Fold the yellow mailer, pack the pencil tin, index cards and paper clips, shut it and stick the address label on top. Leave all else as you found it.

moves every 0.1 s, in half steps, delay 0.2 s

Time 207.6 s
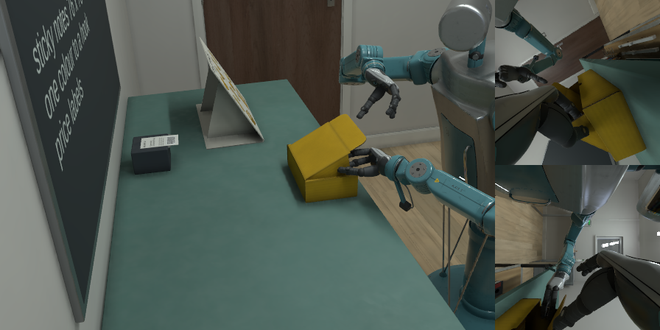C527 R580643601456562435560467427093t515493624i521601626m504601625e585648715 L553667572404520520483516403000t515468623i521456623m502453625e638661481

R433478548465532483500e561470559 Li498518489m498512492
R428478557468536488500e561476548
R427482561471538491500e555482538
R433486561475536492500e549486532 Lt507477492m500510494
R445488556481532494500e540490525
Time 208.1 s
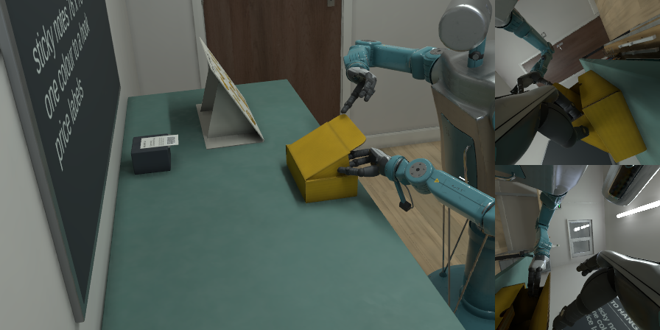C527 R565638612449549429537438431093t515493625i521601626m504601625e601639731 L553667572404520520483516403000t515468623i520456623m505454624e638661481

R456492547487526496500e532494518
R469496534490518497500e522496511
R486500519 Lm500511493
R496502505498502499500
hold
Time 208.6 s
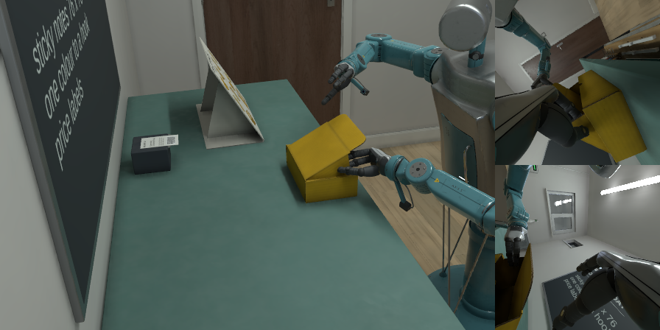C527 R551635626434541437516425436093t515493625i521601626m504601625e610637737 L553667572404520520483516403000t515468623i520456623m505454624e638661481

hold
Lm501510494
hold
R500498500
R499492497498500499500
R498486493494500498500
R499480491491500495500
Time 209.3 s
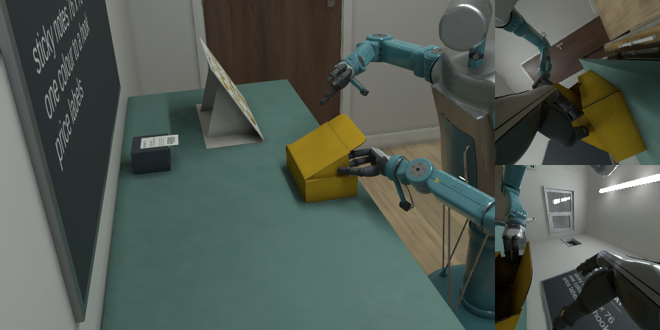C527 R551635626434540437515425436093t515493625i521601626m504601625e611637737 L553667572404520520483516403000t515468623i520456623m505454624e638660481

R497472489489502495500 Lm501511493
R496466486488502492500e484488491
R497464482486502490500e480492490
R495464484485504487500e479492487 Lt508477492m502509494
R493464481486504485500e477488487
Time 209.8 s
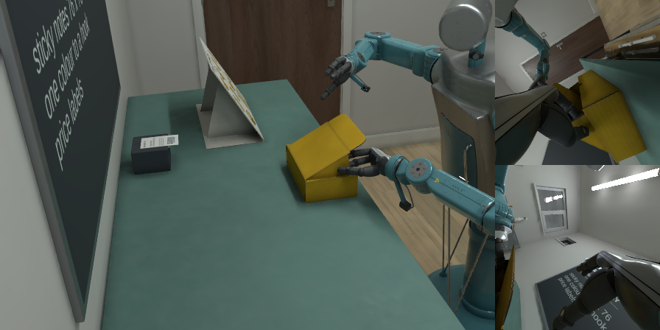C527 R551629624435538434512420442093t515493625i521601626m504601625e608634735 L553667572404520520483516403000t515468623i520456623m504454624e638660481

R491466481488506484500e477482487
R492474479491506481500e476474482
R492480479496506478500e478472483
R494486479501508477500e479470481
R498496479503508476500e479470479
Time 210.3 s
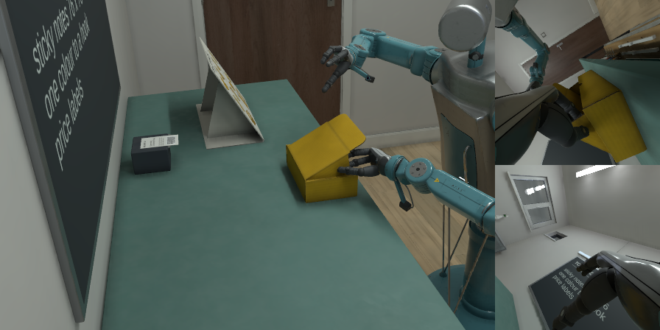C527 R549620619438540433497413451093t515493625i521601626m504601625e602630731 L553667572404520520483516403000t515468623i520456623m503454624e637661481

R503504478508506475500e483468482
R506512479512504474500e484466478
R512516481516504474500e486464479
R518522483518502474500e487466481
R522524484520500477500e491466482 Le500498500
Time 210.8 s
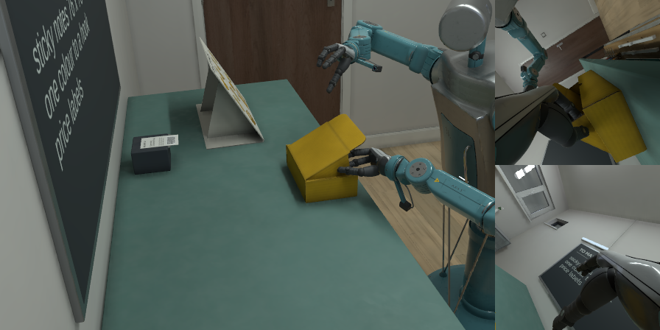C527 R549620614445556438476418448093t515493625i521601626m504601625e597622727 L553667572404520520483516403000t515468623i520456623m503454624e638661481

R523524488521500479500e493470483
R524526491520500481500
R525522493520498483500
R525520495517498486500
R520516498514498490500
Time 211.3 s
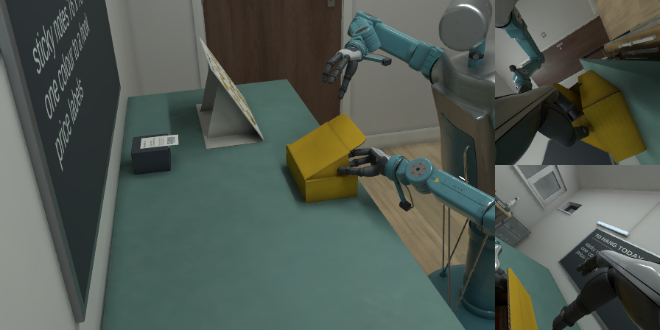C527 R555627610457576451460435435093t515493625i521601626m504601625e595614722 L553667572404520520483516403000t515468623i520456623m503454624e638660481

R515512498511498491500 Lt507478492m503510493
R508506500
hold
hold
hold
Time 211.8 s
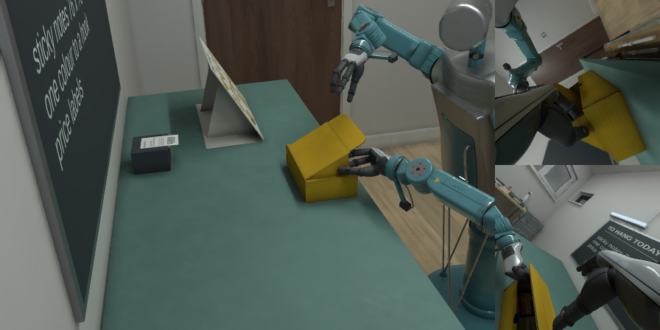C527 R560631610465584459456447428093t515493625i521601626m504601625e595609720 L553667572404520520483516403000t515468623i520456623m503454624e638660481

R499504496503504497500
R500508492507508492500
R502512486509514484500
R501516482512520481500
R500520479515522478500
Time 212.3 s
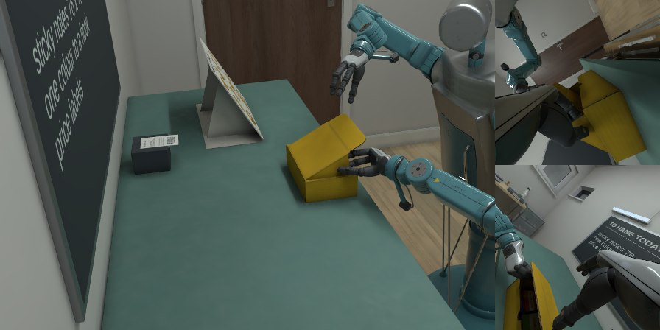C527 R560632609467587463451451428093t515493625i521601626m504601625e593608718 L553667572404520520483516403000t515468623i520456623m503454624e638660481

R501520477516524476500
R500520479516524476500
R502522480516524476500
R500522479516524476500 Li498519489m502511493
R500522479516524476500
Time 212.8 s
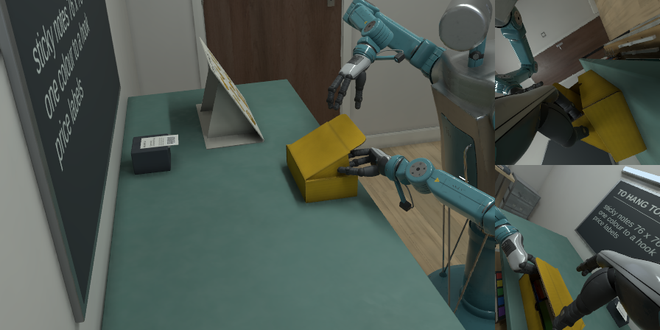C527 R561639604483597483427476436093t515493625i521601626m504601625e587598702 L553667572404520520483516403000t515468623i520456623m503454624e638660481

R500522479515524478500
R500524479515524478500e492478439
R500524479516524476500
R498524480516522476500
R495530482515520479500
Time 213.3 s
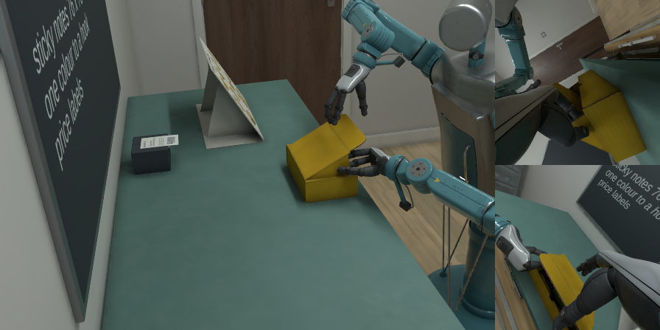C527 R562644600501600497413499451093t515493625i521601626m504601625e584593689 L553667572404520520483516403000t515468623i520456623m504454624e638660481

R490536484511516485500
R486536490507510490500
R487532494504506495500
R492520498
hold
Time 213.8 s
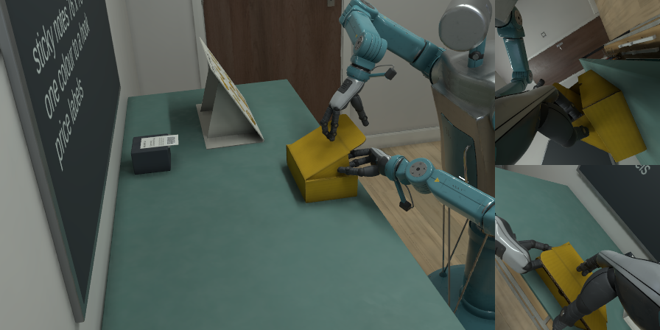C527 R560653596517598507408518465093t515493625i521601626m504601625e580595675 L553667572404520520483516403000t515468623i520456623m504454624e637660481

hold
hold
R490502499501500496500
R480504498503500490500
R480506498504500489500
R484504497502500492500
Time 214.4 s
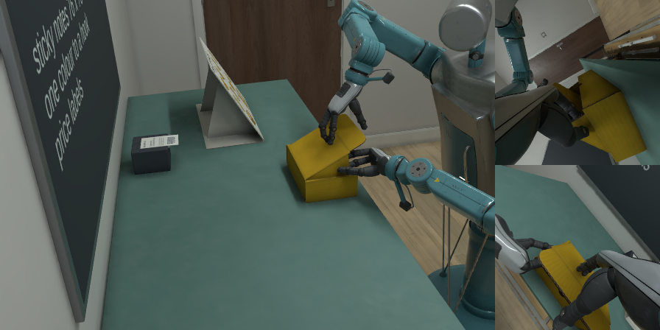C527 R559654596517598507408519465093t515493625i521601626m504601625e579596675 L553667572404520520483516403000t515468623i520456623m504454624e637660481

R492502498501500496500
R496500499
Ri500502499m500499500
Rt500507501i500499500m500497500
Rt500512502i500496501m500496500
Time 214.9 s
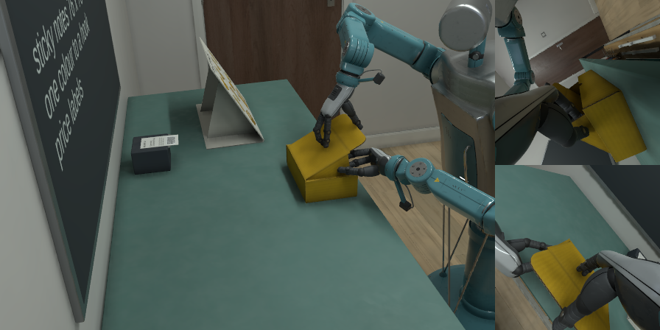C527 R556655596523597509409525466095t515491624i521601626m504601625e578598673 L553667572404520520483516403000t515468623i520456623m504454624e637660481

Rt500513503i500496501m500496501 Lt504488497i499510495m501506496
Rt500509502m500497500 Lt499500500i500501500m500501500
Rt500506501i500501500m500499500 Lt500501500i500499500m500499500
Rt500503500i500503499 Lt500501500i500498500m500498500
Rt500501500i500503499m500501500 Lt501501499i500495501m500498499
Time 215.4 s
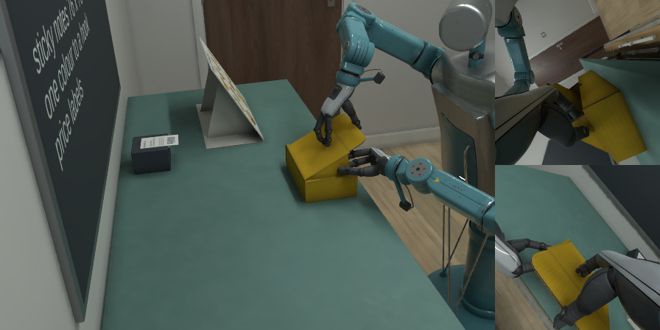C527 R556654596523597508409524466085t515496625i521596627m504596626e578598673 L553667572404520520483516403001t514470624i520455624m505453625e637660481

Ri500503499m500502500 Lt501502500i500497500m500497500
Rt500499500i500504499 Lt501508500i501487501m499488500
Ri500505499 Lt501510501i501483501m500483501
Lt500506501m500485501
Rt501500500 Lt500501501i500490501m500491501
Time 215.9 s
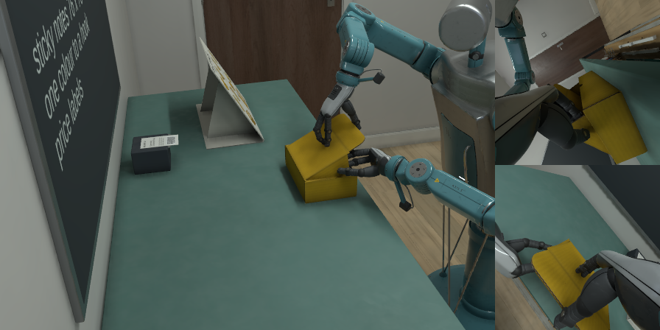C527 R556655596523597508409524466088t515495625i521597627m504598625e578598673 L553667572404520520483517403014t515475624i521446624m504445624e638660481

Lt500497500
Ri500501500 Lt500495500
L502500501501502498500
L506498500503504499500t500497500
L511496497503506497500
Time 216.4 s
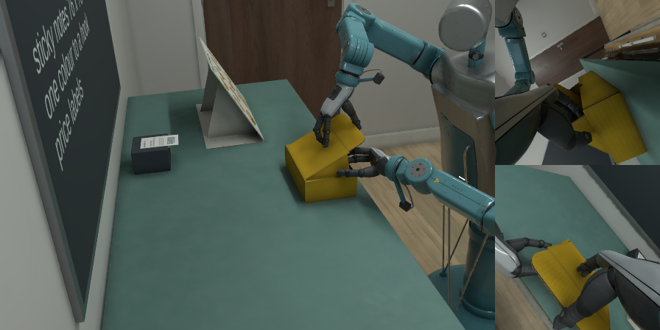C527 R556655596523597508409525466090t515494625i521602626m504598625e578598673 L553667572404520521483517403028t515476624i521433625m504433625e637660481

L513496498506506495500
L513496498506510495500
L516494495507516498500
L519488491509522499500
L525486487513526498500
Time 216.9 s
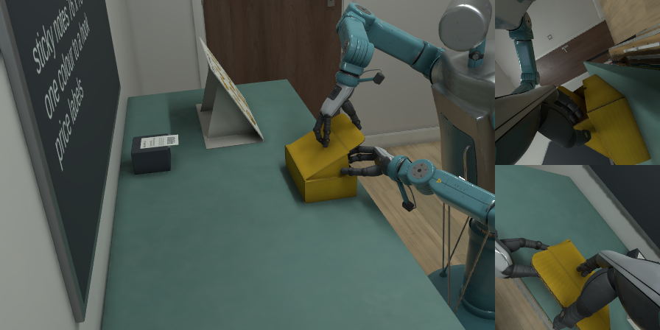C527 R556655596523597508409525466090t515494625i521601626m504598625e578598673 L556666572406522527478521405026t515474624i521433625m504433626e639656479

L525484480514528496500
L522486475513528493500
L517488465511526493500
Rt500499500m500503500 L513490452507522492500
Rm500501500 L510492447505518491500
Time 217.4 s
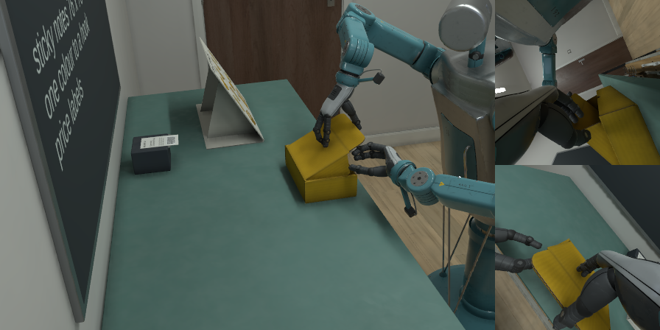C527 R556655596523597508409525466090t515494625i521601626m504598625e578598673 L563662568417520551456532416026t515474624i521433625m504433626e643642475

Rm500502500 L508494452505516491500
Rt500502500i500499500 L500494465503512490500
Rt500507501i500497501m500497500 L488496479500504487500
Rt500507501 L472498489498498480500
Rt500506501 L459500491494496473500
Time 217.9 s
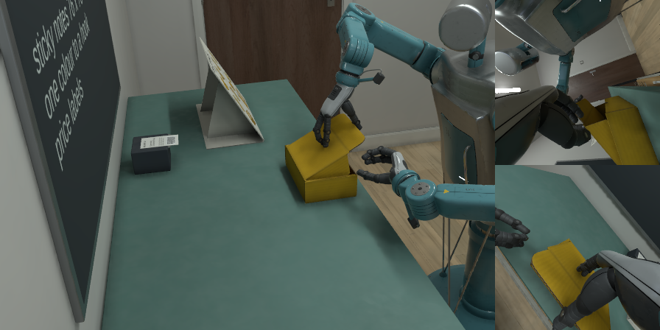C527 R556655596523597508409525466092t515493625i521600626m504600625e578598673 L565660557426524563448539424026t515474624i521433625m504433626e646640475

Rt500503500i500499500 L449500488491496468500
Rt500501500i501500500 L444500485492496464500
Rt499499500i500501500 L444498485493496462500
Rm500501500 L444498485493496462500
Rt499499500i500502499 L444500485492494464500
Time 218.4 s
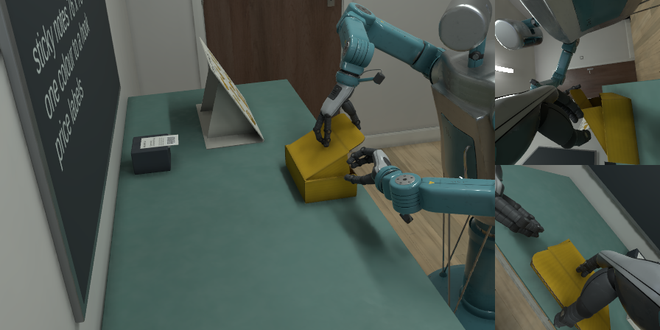C527 R556655596523597508409524466086t516497625i521599626m504597625e578598673 L553661553435547559462548421026t515474624i521433625m504433626e635636477

L442502484492494464500e442468526
L443502487493496462500
L444504491491496462500
L447512496490494464500
L448518505492494464500
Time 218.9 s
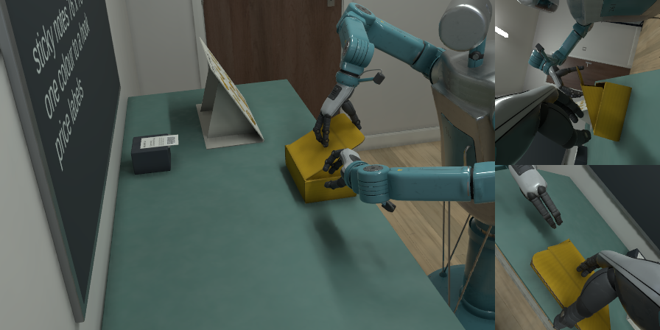C527 R556655596523597508409524466089t515495625i521601625m504598625e578598673 L541662550451568554480551417026t515474624i521433625m504433626e623630483

L452526512492496464500
L453532517492496464500
L454532519492494464500
L455532524492494464500
L461528538492496470500
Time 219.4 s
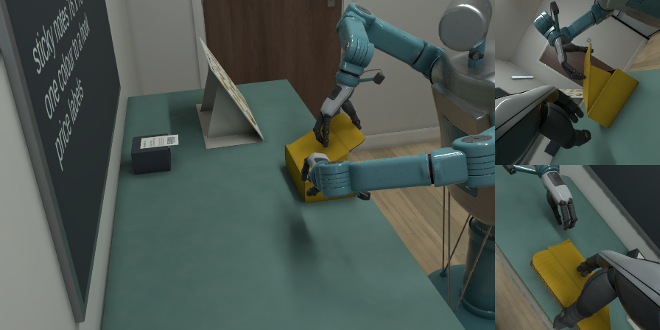C527 R556655596523597508409525466090t515495625i521601625m504598625e578598673 L529668551475585547500548413026t515474624i521433625m504433626e606627496

L469524560494498479500
L475518580497498491500
L481514597
L489510603
L500510602500500500500
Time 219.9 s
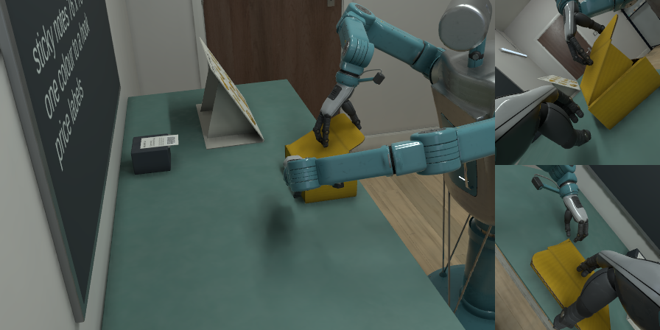C527 R556655596523597508409525466090t515495625i521601625m504598625e578598673 L520675564494591542513542410026t515474624i521433625m504433626e592631515

L506510588
L510506564e495488515
L510502536
L505502516
hold
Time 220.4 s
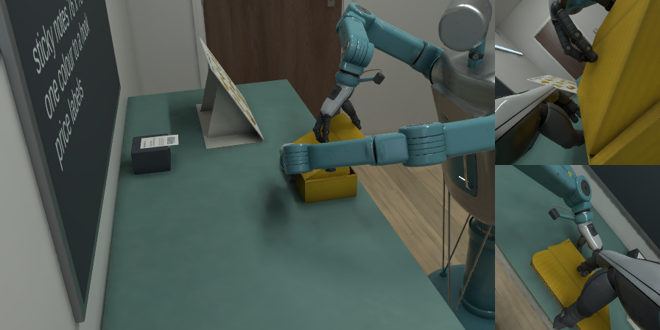C527 R556655596523597508409525466090t515495625i521601625m504598625e578598673 L520678588494591541513542410026t515474624i521433625m504433626e588629523

hold
L500500500
R498500499
R494494500498500508500
R492490500496500513500e508486507 Li501499500
R492492500496500513500t500499500m500503500e508486507
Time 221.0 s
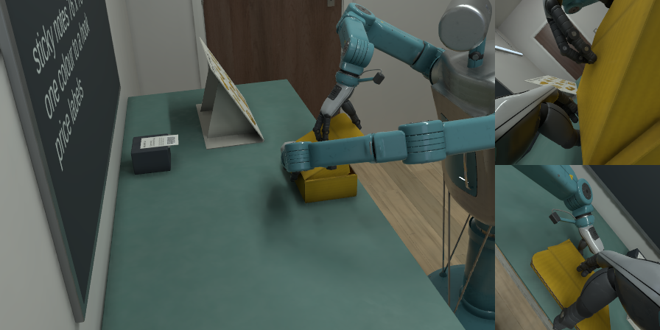C527 R555654596521597508409523466091t515493624i521601625m504599625e578598673 L521678589494591542513542410026t515474624i521433625m504433626e588629523

R492498500497500510500
hold
Li500499500
Rt499505501
Rt499506502
